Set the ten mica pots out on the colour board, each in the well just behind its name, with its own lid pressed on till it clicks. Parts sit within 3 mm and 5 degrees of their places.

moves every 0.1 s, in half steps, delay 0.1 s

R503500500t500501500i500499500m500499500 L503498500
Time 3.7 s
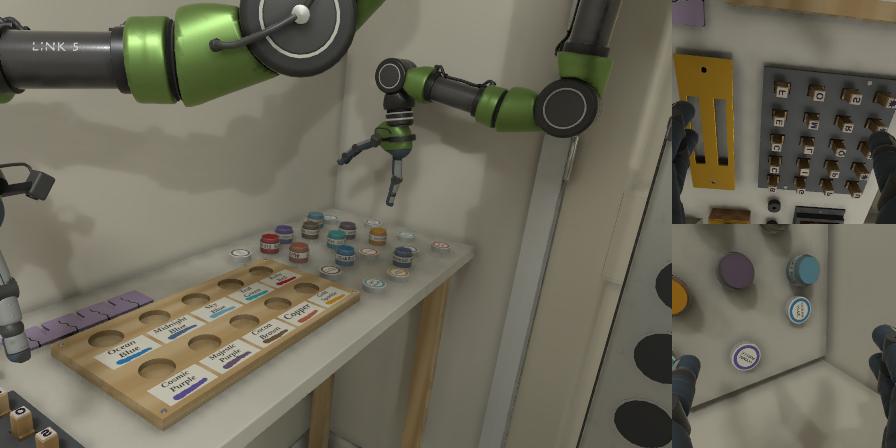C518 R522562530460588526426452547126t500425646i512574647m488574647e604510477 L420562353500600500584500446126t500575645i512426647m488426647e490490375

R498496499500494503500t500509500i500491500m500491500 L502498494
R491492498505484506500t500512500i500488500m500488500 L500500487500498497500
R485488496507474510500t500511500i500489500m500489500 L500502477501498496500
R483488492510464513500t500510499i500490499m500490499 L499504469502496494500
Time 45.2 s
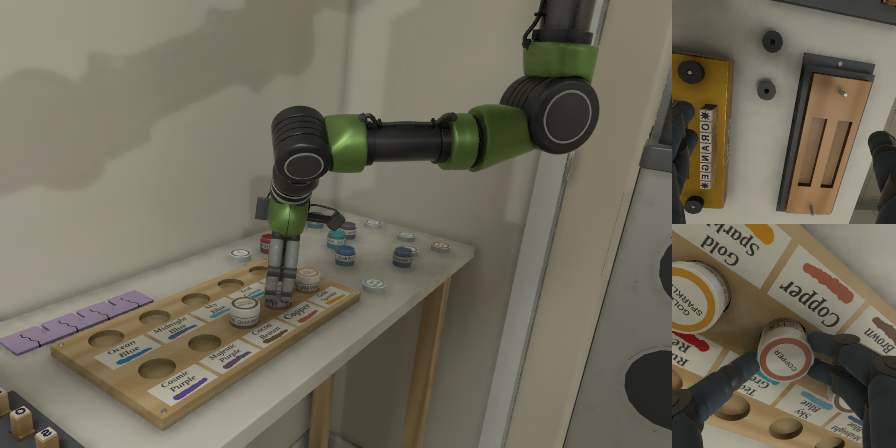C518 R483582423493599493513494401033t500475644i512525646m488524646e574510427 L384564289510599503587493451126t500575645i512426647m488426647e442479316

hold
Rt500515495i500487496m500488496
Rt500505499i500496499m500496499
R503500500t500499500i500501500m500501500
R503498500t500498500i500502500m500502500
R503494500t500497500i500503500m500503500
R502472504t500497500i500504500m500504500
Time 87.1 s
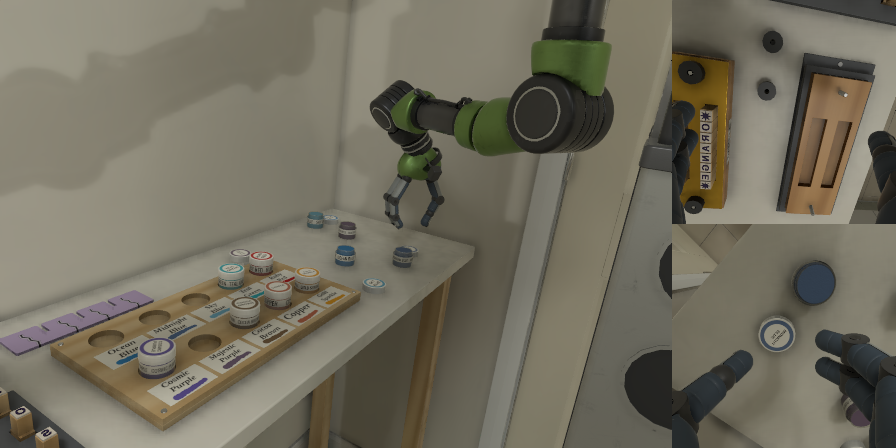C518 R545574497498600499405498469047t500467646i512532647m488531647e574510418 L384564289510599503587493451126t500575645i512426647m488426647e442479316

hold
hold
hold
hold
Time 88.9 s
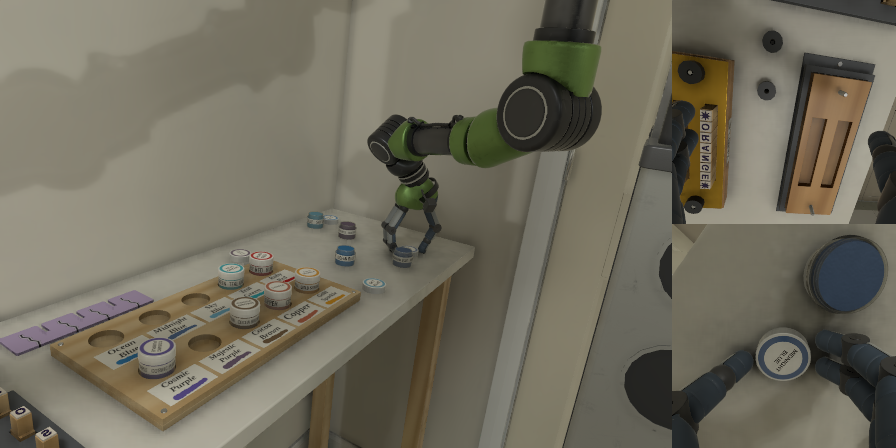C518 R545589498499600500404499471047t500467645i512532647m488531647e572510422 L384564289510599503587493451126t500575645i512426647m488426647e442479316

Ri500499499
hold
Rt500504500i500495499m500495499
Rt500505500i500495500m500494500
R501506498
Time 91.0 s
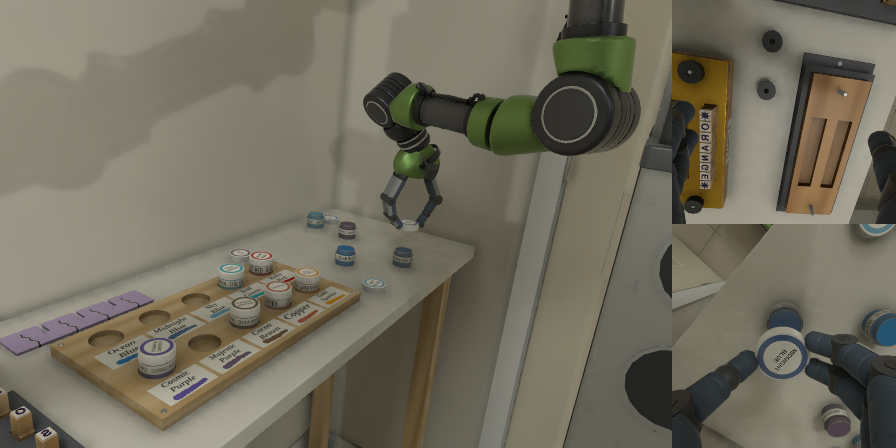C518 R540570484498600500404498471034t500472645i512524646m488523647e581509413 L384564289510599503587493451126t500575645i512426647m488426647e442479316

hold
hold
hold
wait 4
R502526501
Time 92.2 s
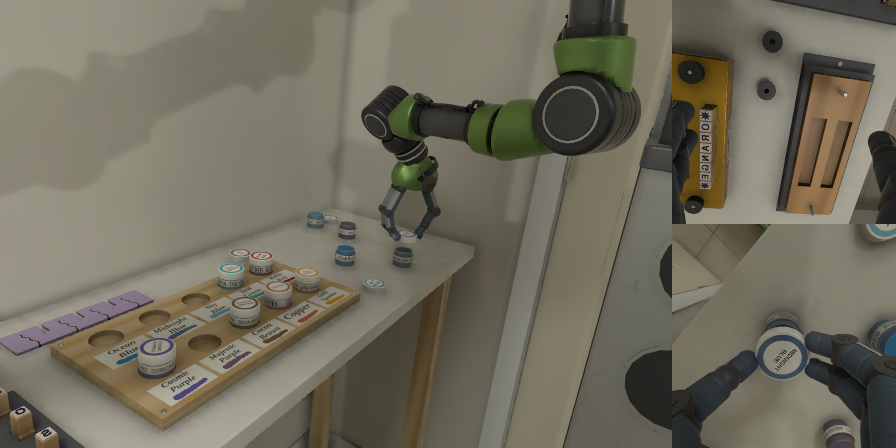C518 R540577482498600499404498471034t500472645i512524646m488523647e581509414 L384564289510599503587493451126t500575645i512426647m488426647e442479316

R502532501
R502518501
hold
R503504500
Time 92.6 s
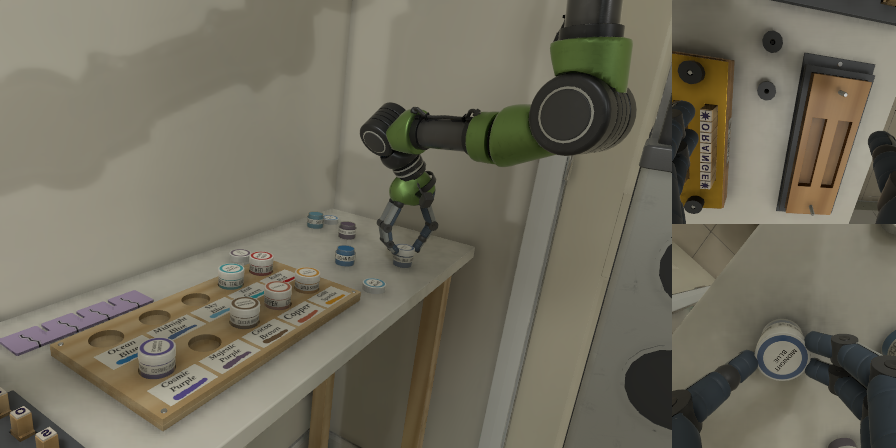C518 R540583482498600499404498471034t500472645i512524646m488522647e580509414 L384564289510599503587493451126t500575645i512426647m488426647e442479316

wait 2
R503506500t500520494i500484495m500483494
R503510500t500534485i500473489m500472488
R503514500t500540479i500468485m500467484
R503518500i500468485
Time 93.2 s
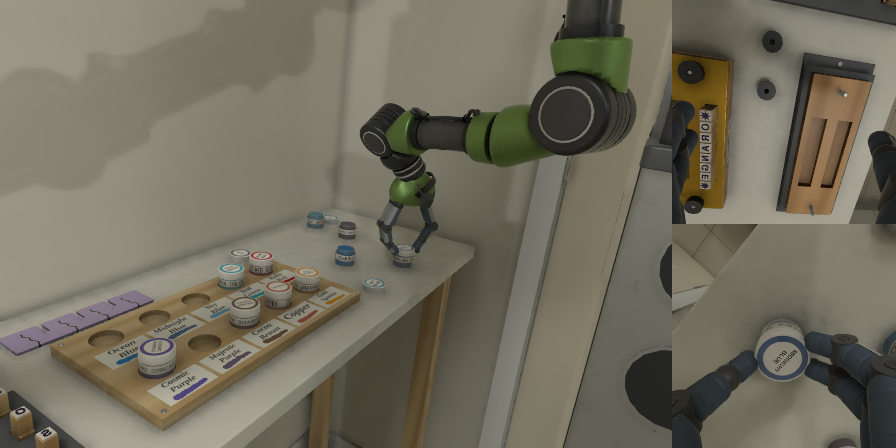C518 R540583482498600500404498471033t500473644i512523646m488522646e580509414 L384564289510599503587493451126t500575645i512426647m488426647e442479316

R503522500i500467486
R503524500i500467485
R503522500t500539479i500468486
hold
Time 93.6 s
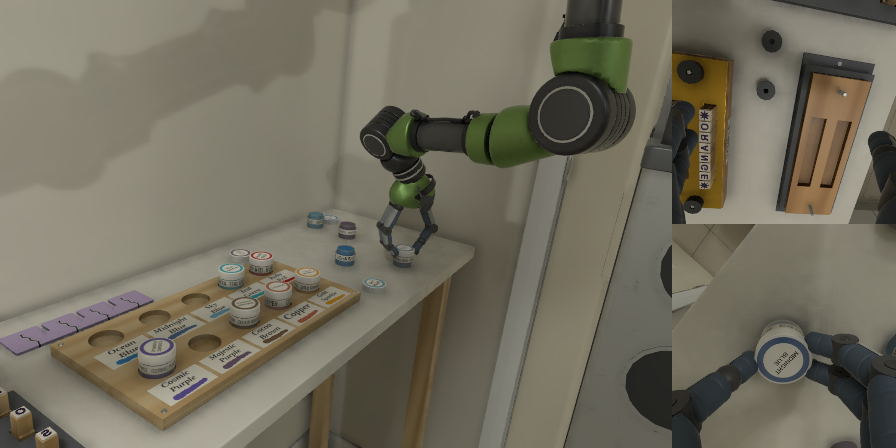C518 R540584483498600500404498471031t500474644i512523645m488521645e580509415 L385564289510599503587493451126t500575645i512426647m488426647e442479316

hold
R501510498t500537482i500470488m500470487
R501496498t500532486i500474491m500474490
R500476497500496500500t500529489i500477493m500477492
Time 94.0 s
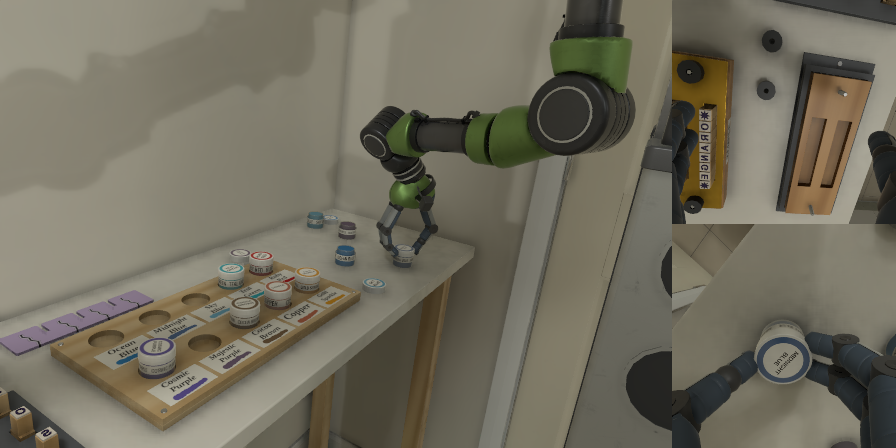C518 R540584483498600500404498471032t500474643i512523645m488521645e579509415 L385564289510599503587493451126t500575645i512426647m488426647e442479316

R493456492500490500500t500526490i500479493m500479492
R469436474500480500500t500524492i500479493m500479492
R445432453500470500500t500522493m500480493
R421444435500464500500t500520494i500482494m500482494
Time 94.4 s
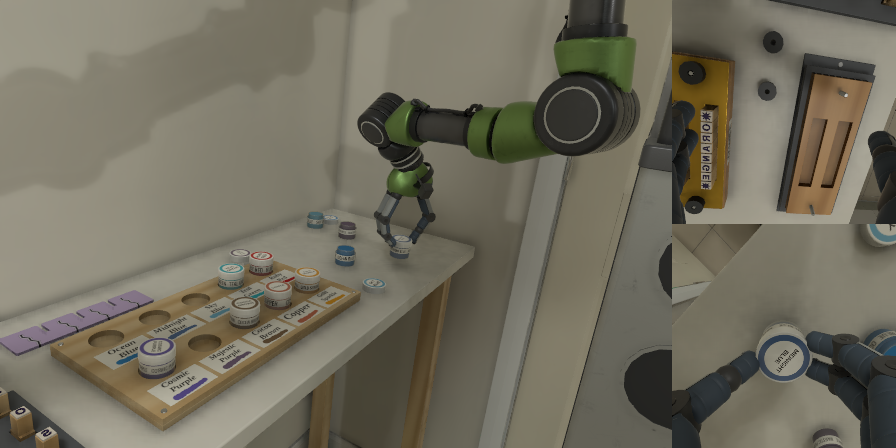C518 R536577480498600500407498464033t500474644i512524646m488522646e581509414 L384564289510599503587493451126t500575645i512426647m488426647e442479316

R410464426500462500500
R403480423500462500500t500521493
R401492422497464500500
R400498421497464500500t500521494
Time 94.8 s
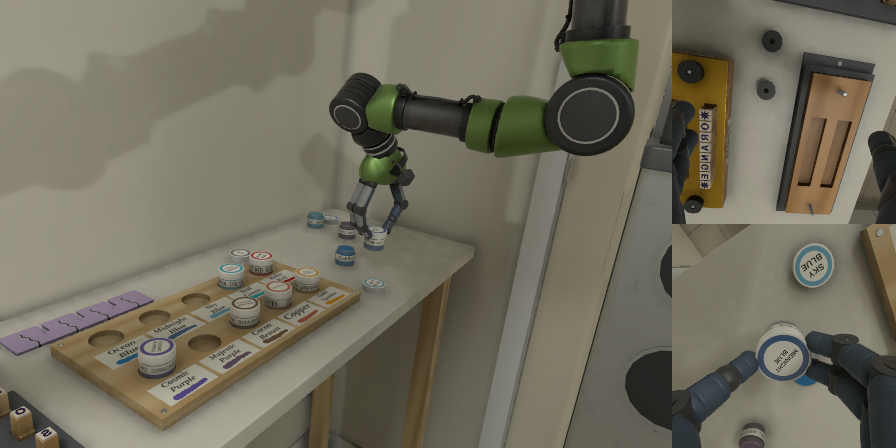C518 R523571469499600500416499446033t500473644i512524646m488522646e584509418 L385564289510599503587493451126t500575645i512426647m488426647e442479316

R398500419497462500500
R398500419499462502500
R398500419499462502500
R398498419499462502500
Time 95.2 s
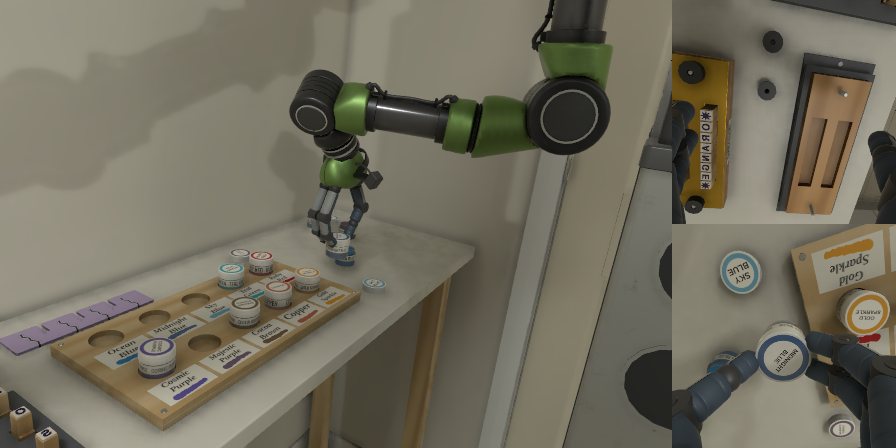C518 R503571454499600500431499427033t500473644i512524646m488522646e578510424 L384564289510599503587493451126t500575645i512426647m488426647e442479316

R398498419499462502500
R398498419499462502500
R400500421497462500500
R400498421497464500500
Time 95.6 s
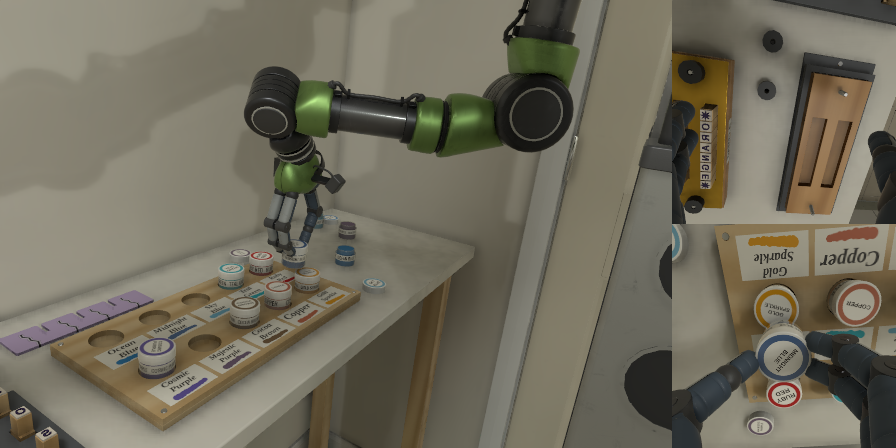C518 R486571440500600499450499414033t500473644i512524646m488522646e565510426 L384564289510599503587493451126t500575645i512426647m488426647e442479316

R400498421499464502500
R400498421499462502500
R400498421499462502500
R401498422499462502500
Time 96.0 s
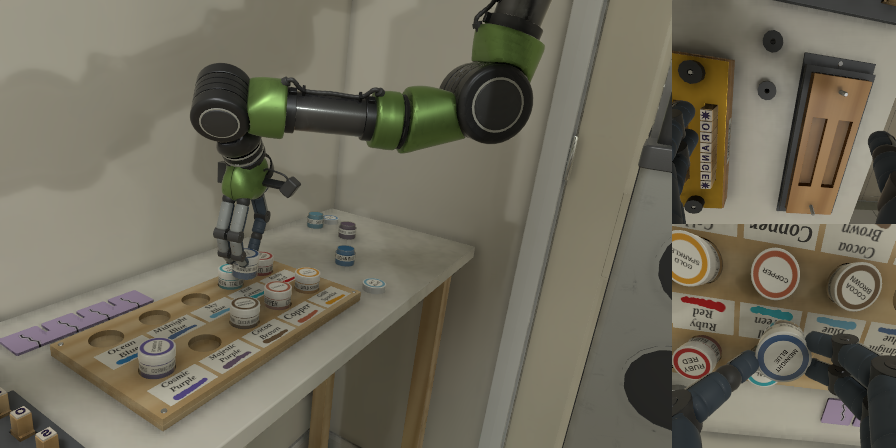C518 R468571426500600499470499405033t500473644i512524646m488522646e550508423 L384564289510599503587493451126t500575645i512426647m488426647e442479316

R401498422499464502500
R401504422499462502500
R406512425499464502500
R430526444499470502500
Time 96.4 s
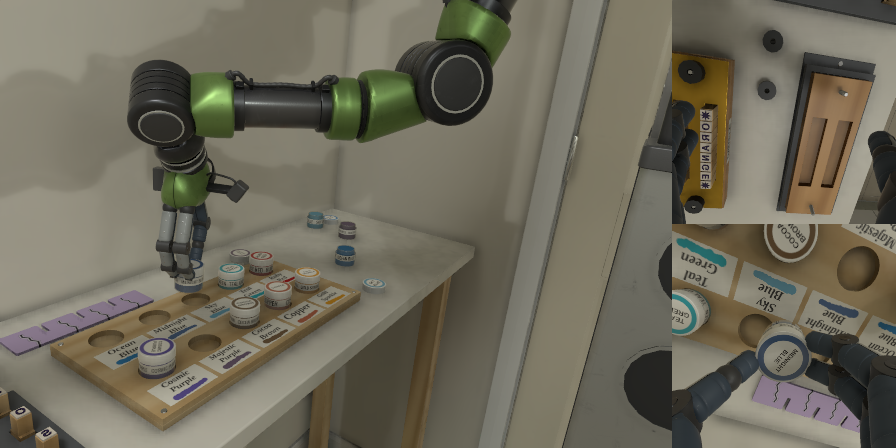C518 R450571412500600499492499400033t500473644i512524646m488522646e534503417 L384564289510599503587493451126t500575645i512426647m488426647e442479316

R458534466499480502500
R485528483499488502500
R498514496
hold
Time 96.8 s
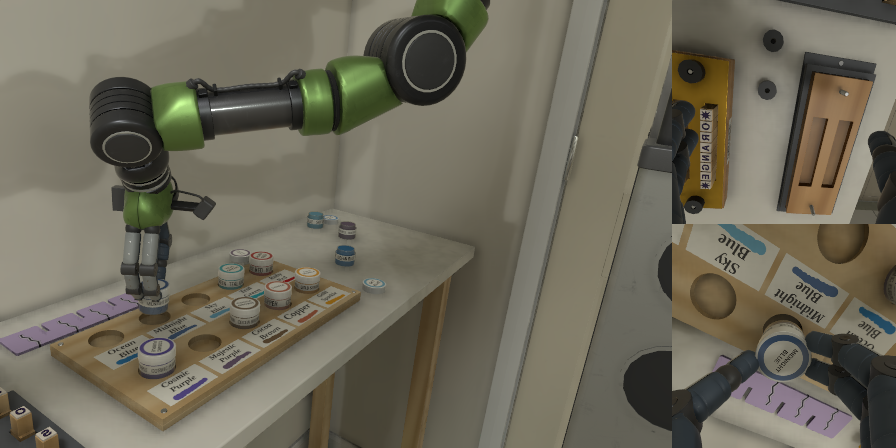C518 R442576405500600498504498400033t500473644i512524646m488522646e524497412 L384564289510599503587493451126t500575645i512426647m488426647e443479316

hold
hold
hold
hold
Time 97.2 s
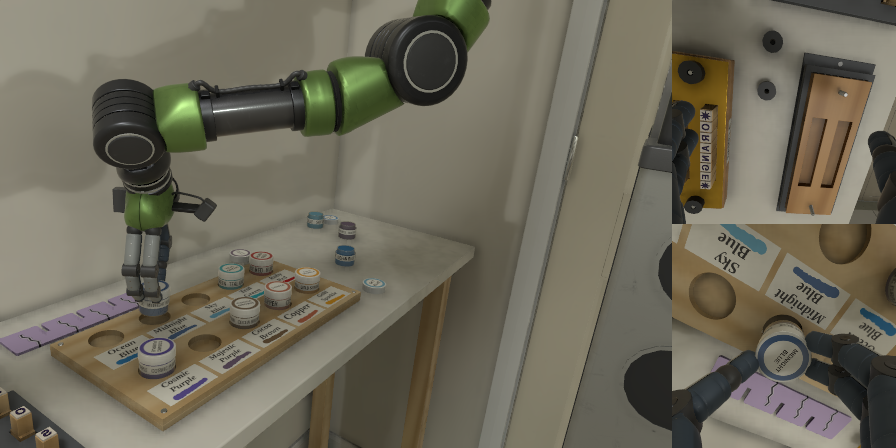C518 R443577406500600498505498400033t500473644i512524646m488522646e524497412 L384564289510599503587493451126t500575645i512426647m488426647e443479316

hold
R502496501
hold
hold
hold
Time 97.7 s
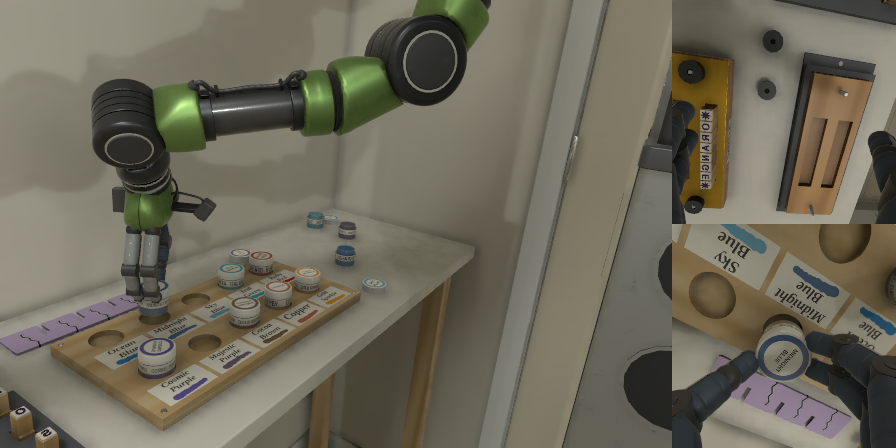C518 R442577406500600498505498400033t500473644i512524646m488522646e524497412 L384564289510599503587493451126t500575645i512426647m488426647e443479316

hold
R503508500501500496500
R503516500503500492500
R502526501
R502528501501500496500
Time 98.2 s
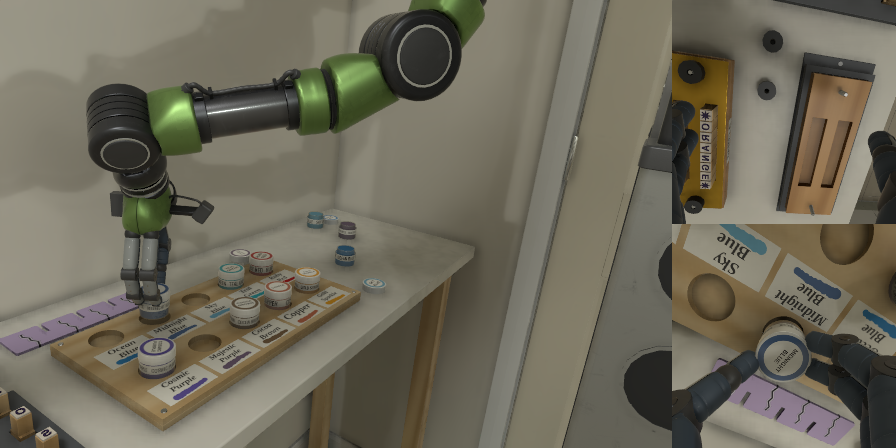C518 R442578406503600499504499400033t500473644i512524646m488522646e522496412 L384564289510599503587493451126t500575645i512426647m488426647e443479316

R503522502
hold
hold
R504500501
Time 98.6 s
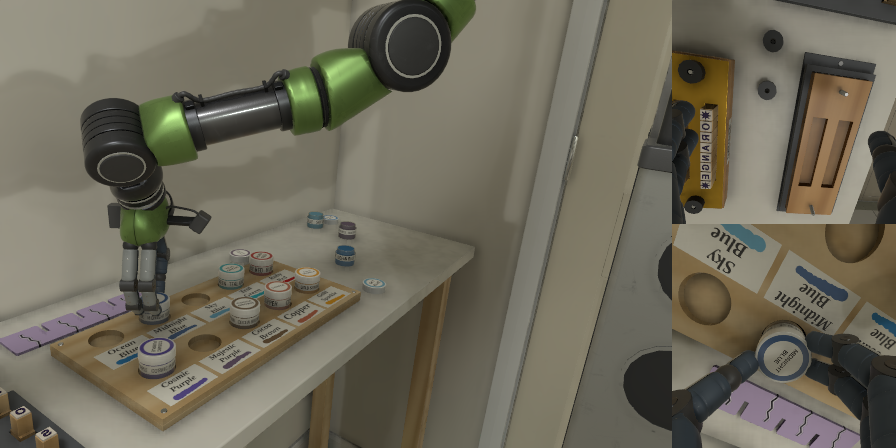C518 R442582406504600499504499400033t500473644i512524646m488522646e518493411 L384564289510599503587493451126t500575645i512426647m488426647e443479316

hold
Rt500515495i500487496m500487496
Rt500505499i500496499m500496499
R504498501t500499500i500501500m500501500
R504496501t500498500i500502500m500502500
R504492501t500497500i500503500m500503500
R503472502t500496500i500504500m500504500
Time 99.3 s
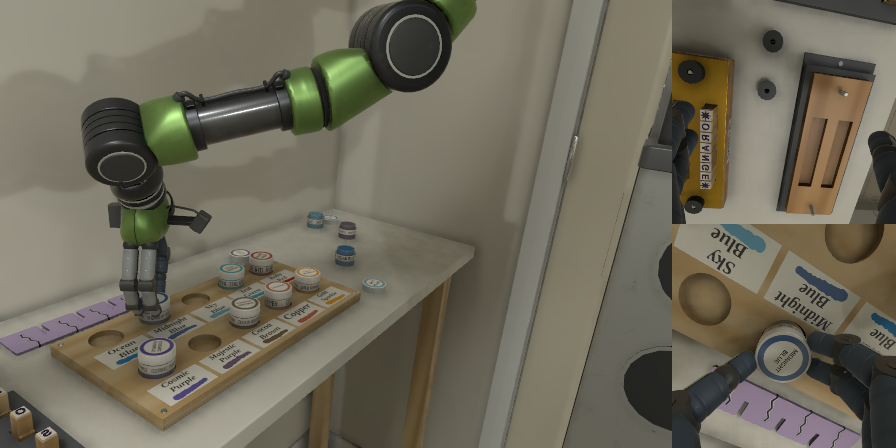C518 R442582406504600499504499400037t500471644i512526646m488524647e518493411 L384564289510599503587493451126t500575645i512426647m488426647e443479316

R506450509
R514442541500498503500t500499500i500503500m500506500
R525450579t500500501i500502500
R535470610500496503500i500502500
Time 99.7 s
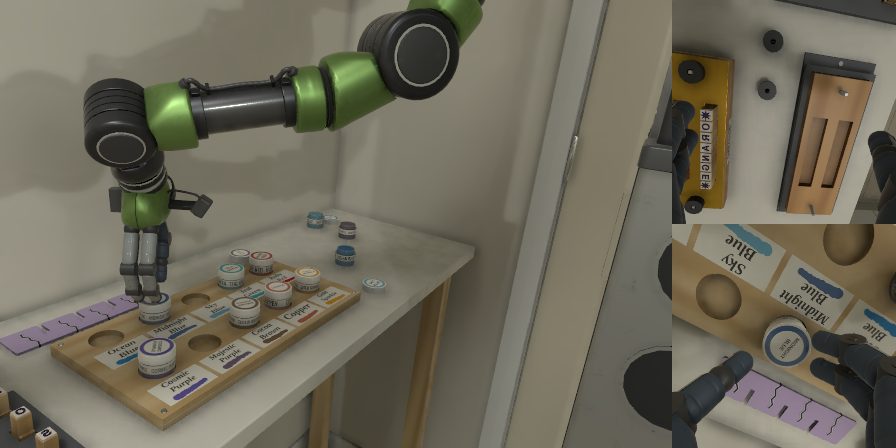C518 R443575408504600499505499400044t500468644i512529646m488528647e522496413 L384564289510599503587493451126t500575645i512426647m488426647e443479316

R536486624
R537496626499496502500
R537498626499496502500
R538500625500496503500
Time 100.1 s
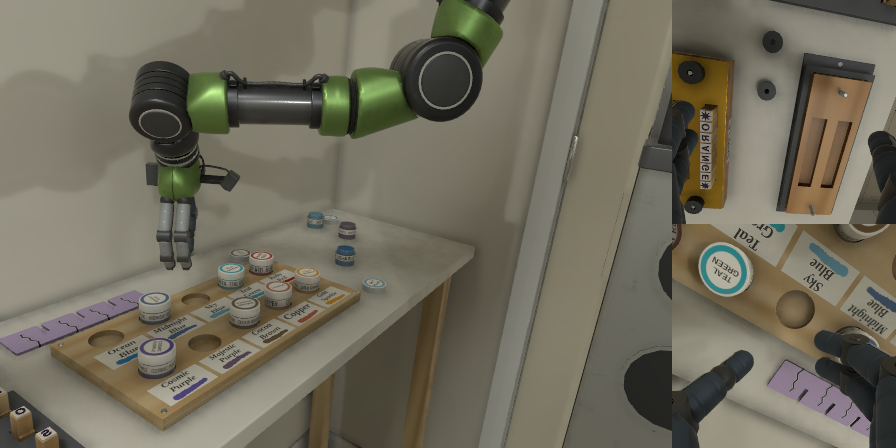C518 R448572427503600499507499400046t500468645i512531646m488531647e533502421 L384564289510599503587493451126t500575645i512426647m488426647e443479316

R538498625502496501500
R538498625502496501500
R535498625500496503500
R538500625500496503500
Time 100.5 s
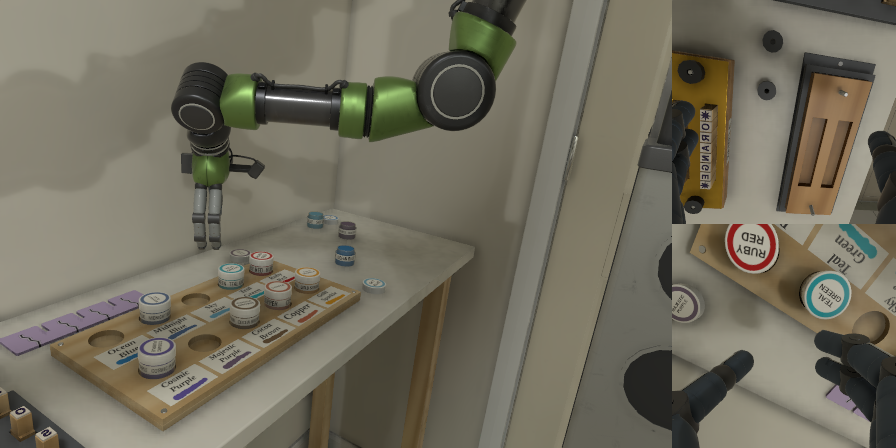C518 R454571449502600498509498400047t500468645i512531646m488531647e540505428 L384564289510599503587493451126t500575645i512426647m488426647e442479316

R536502621500496503500
R530512596
R522520567502496501500
R513518535502498501500
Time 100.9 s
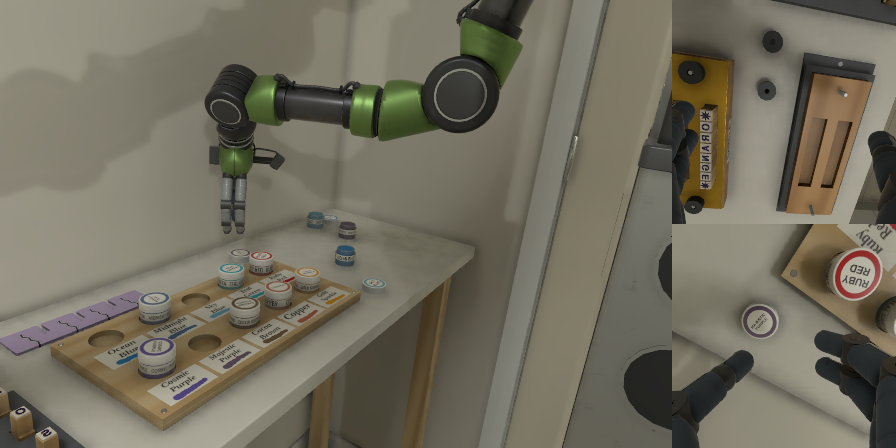C518 R459572467501600498511498401047t500468645i512531646m488531647e544506432 L384564289510599503587493451126t500575645i512426647m488426647e442479316

hold
hold
hold
R500530500
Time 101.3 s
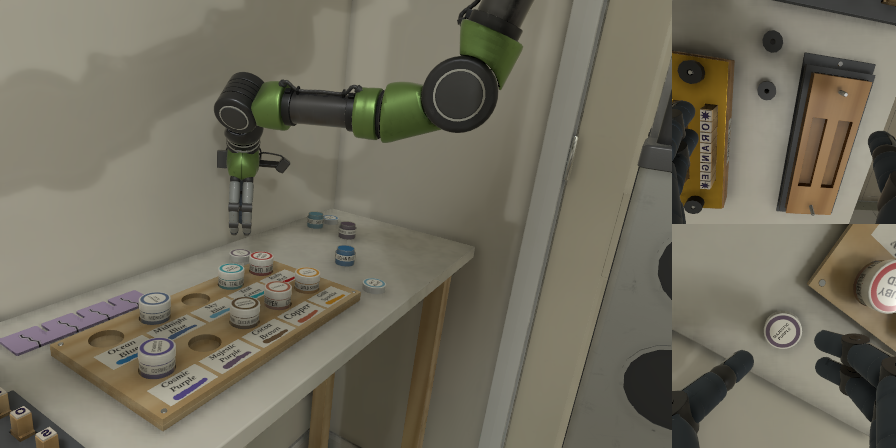C518 R460575474500600498512498401047t500468645i512531646m488531647e545506433 L384564289510599503587493451126t500575645i512426647m488426647e442479316

R500560500
R503576500
R503570500
R503550500
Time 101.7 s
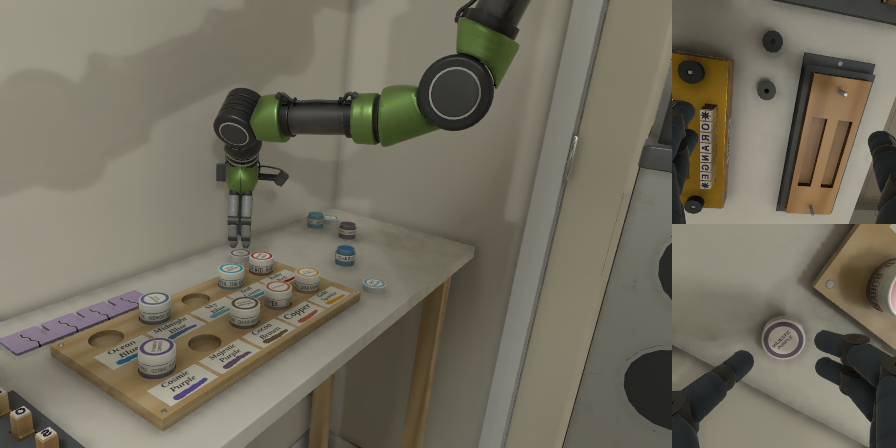C518 R460583474501600498512498401047t500468645i512531646m488531647e543506434 L384564289510599503587493451126t500575645i512426647m488426647e442479316

R503530500
R503514500
hold
R503502500t500499500
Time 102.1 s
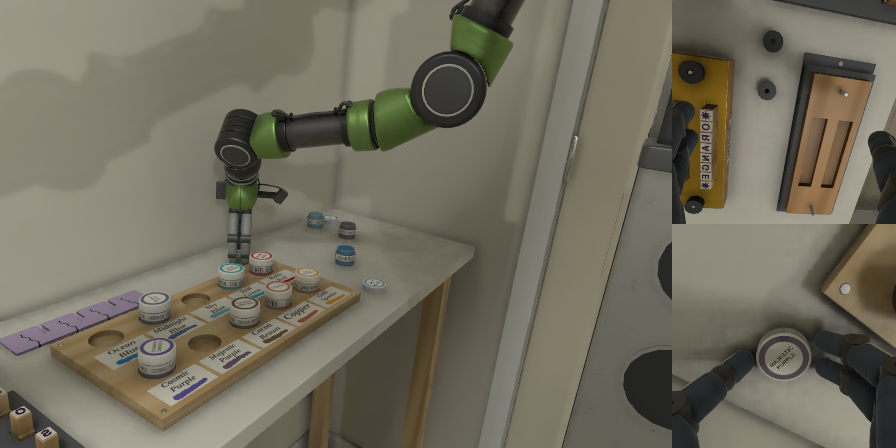C518 R460589474500600499512499401046t500468645i512531646m488531647e541505434 L384564289510599503587493451126t500575645i512426647m488426647e442479316

hold
hold
Rt500504500i500495500m500495500
R503504500
Rm500495500
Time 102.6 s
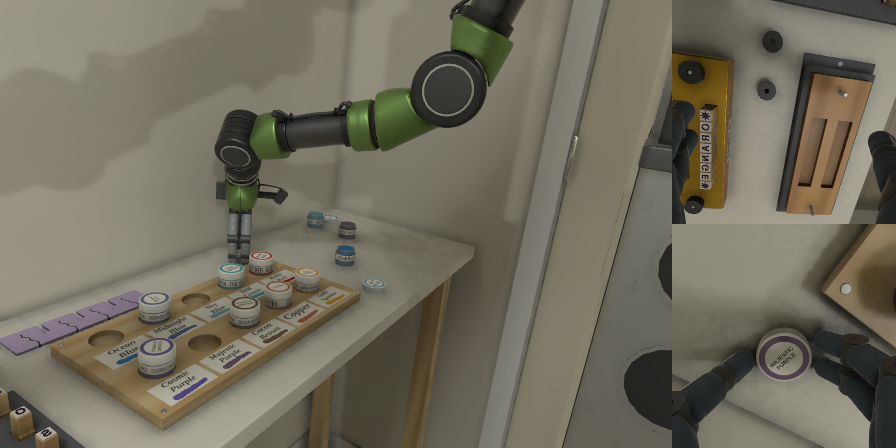C518 R460589474500600499512499401046t500468645i512531646m488531647e541505434 L384564289510599503587493451126t500575645i512426647m488426647e442479316

R504502498t500504500i500495500m500495500
R504500498t500504500i500496500m500495500
Rt500504500i500496500m500495500
R504492501t500499500i500501500m500498500
R504482501t500504499i500497499m500498499
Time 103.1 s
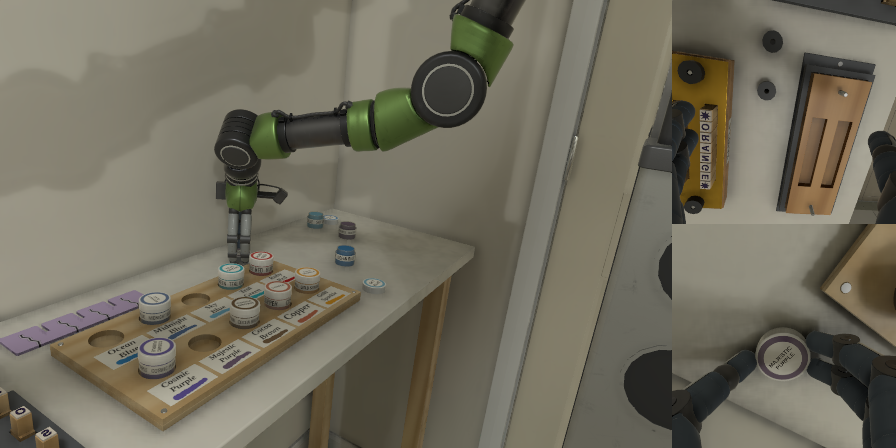C518 R460589474500600499512499401037t500471645i512525647m488524647e541505434 L384564289510599503587493451126t500575645i512426647m488426647e442479316

R511456506t500508498i500494498m500495498
R519432512t500512497i500492498m500492498
R538418529m500492498
R559418545i500492498
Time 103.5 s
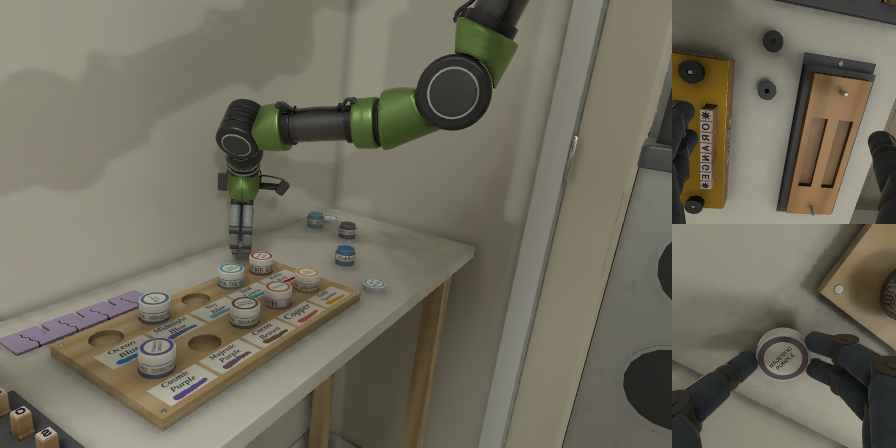C518 R461583475500600498512498401035t500472645i512524646m488524646e544506434 L384564289510599503587493451126t500575645i512426647m488426647e442479316

R579432561m500491498
R589448571
R596464576
R597474577
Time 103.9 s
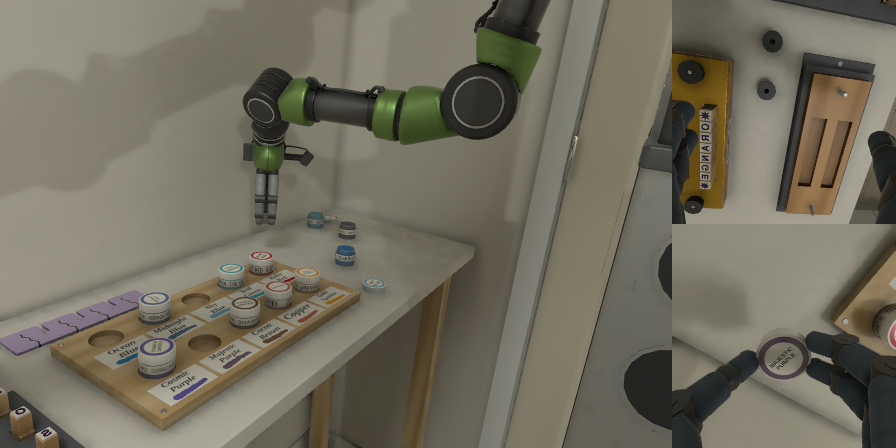C518 R472571484500600498512498401035t500472645i512524646m488524647e554508433 L384564289510599503587493451126t500575645i512426647m488426647e442479316

R599484578
R600490579
R600496579
R600498579
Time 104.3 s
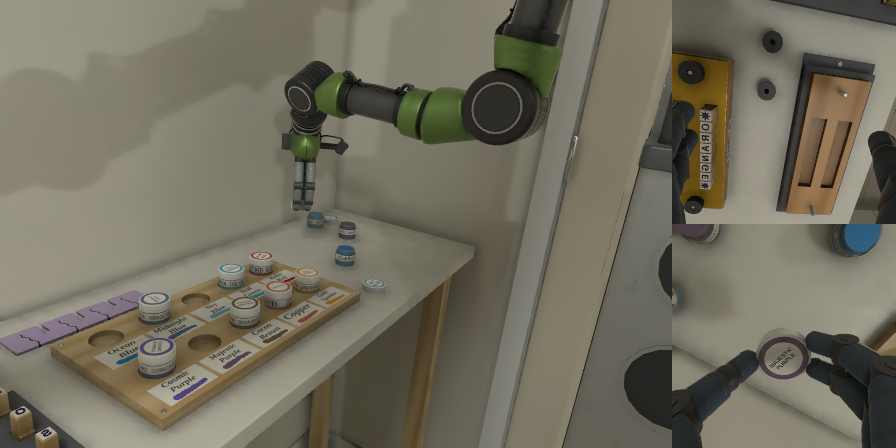C518 R487568496500600498512498401035t500472645i512524646m488524647e562510431 L384564289510599503587493451126t500575645i512426647m488426647e442479316

R600500579
R597502577
R579512561
R556520543
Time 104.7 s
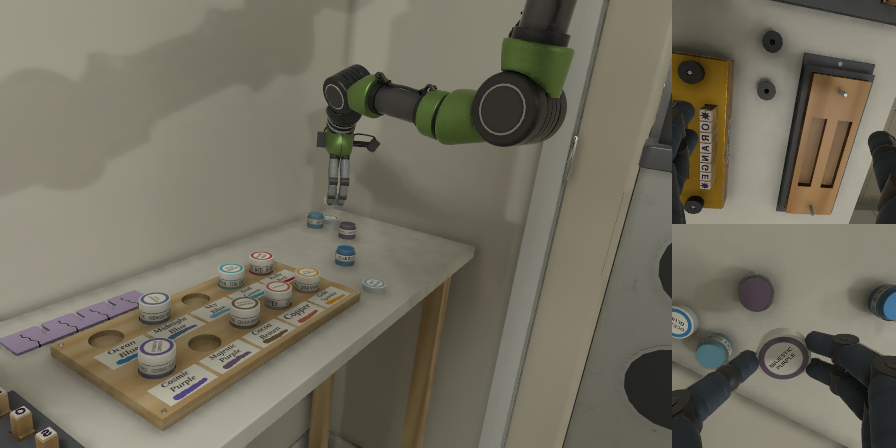C518 R505568511500600498512498401034t500472645i512524646m488524647e566510431 L384564289510599503587493451126t500575645i512426647m488426647e442479316

R531518522
hold
R506502502
hold
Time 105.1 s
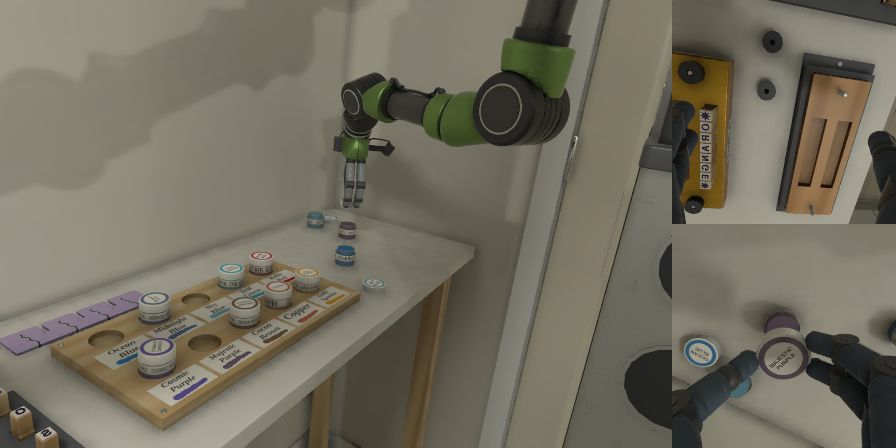C518 R512570517500600498512498401034t500472645i512524646m488524647e566510431 L384564289510599503587493451126t500575645i512426647m488426647e442479316

hold
R502526501500500503500
R503550502500500507500
R503562502
R503556502
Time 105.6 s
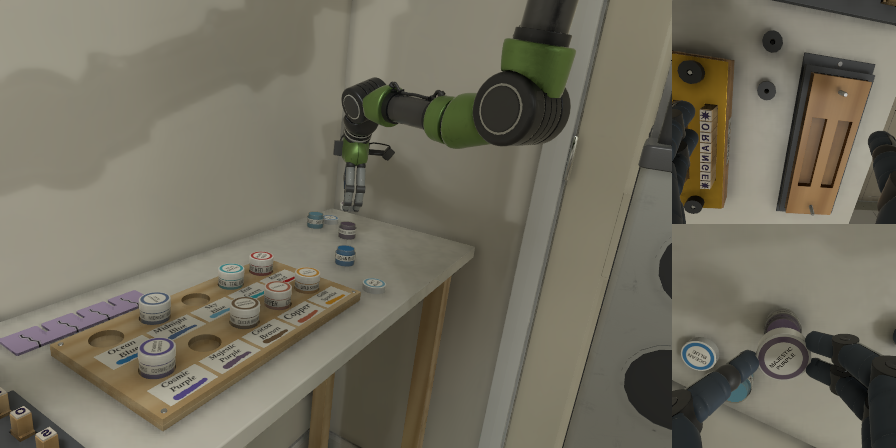C518 R512574517499600498512498401034t500472645i512524646m488524647e566510431 L384564289510599503587493451126t500575645i512426647m488426647e442479316

R503542500
R503532500
R503518500
hold
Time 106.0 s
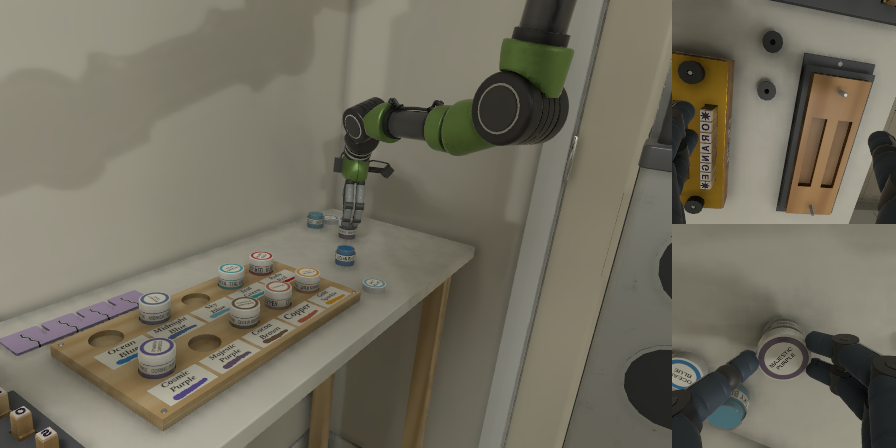C518 R513582517497600498512498401034t500472645i512524646m488524647e566510432 L384564289510599503587493451126t500575645i512426647m488426647e442479316

hold
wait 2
R503506500t500520493i500484495m500483494
R503510500t500533485i500473490m500472488
R503514500t500539479i500467486m500467484
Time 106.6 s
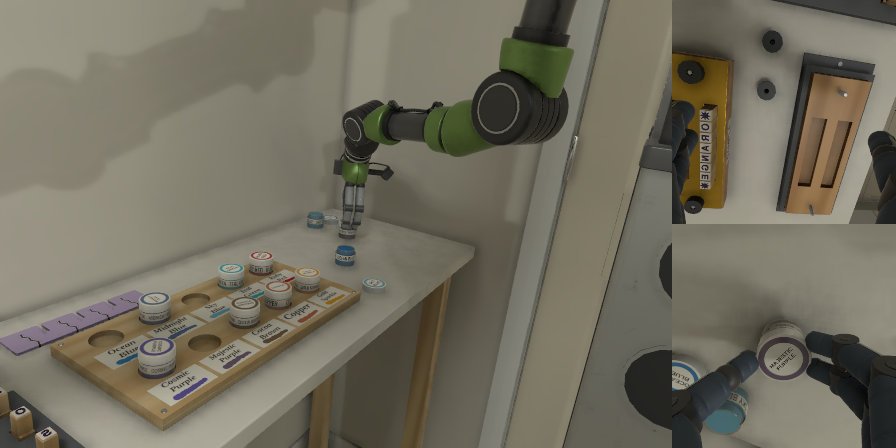C518 R513583517497600498512498401034t500473644i512524646m488523646e566510432 L384564289510599503587493451126t500575645i512426647m488426647e442479316

R503518500
R501522498m500467485
R502524497t500537481i500467486
R504524498m500466484
